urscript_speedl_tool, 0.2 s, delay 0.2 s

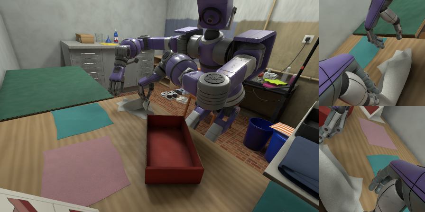R -195 329 766, 2 100 6, -19 6 -98, 44, tips 15 20 124, 21 78 125, 4 80 125, -13 79 122. L -44 314 687, -1 100 0, 98 1 18, 0, tips 14 -39 125, 20 -52 126, 3 -50 125, -13 -47 121. Base. Camera 406, 4 46 89, 100 -8 0

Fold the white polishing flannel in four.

speedl(in_tool([0.067, 0.077, 0.043, 0.15, 0.03, 0.12]), a=5) # right
rq_move(127) # right
set_thumb([0.000, 0.000, 0.000]) # right
set_index([0.000, 0.000, 0.000]) # right
set_middle([0.000, 0.000, 0.000]) # right
set_ring([0.000, 0.000, 0.000]) # right
speedl(in_tool([0.000, 0.001, 0.002, 0.00, 0.00, 0.00]), a=5) # left
rq_move(255) # left
set_thumb([0.000, 0.000, 0.000]) # left
set_index([0.000, 0.000, 0.000]) # left
set_middle([0.000, 0.000, 0.000]) # left
set_ring([0.000, 0.000, 0.000]) # left
set_base([0.000, 0.000, 0.00])
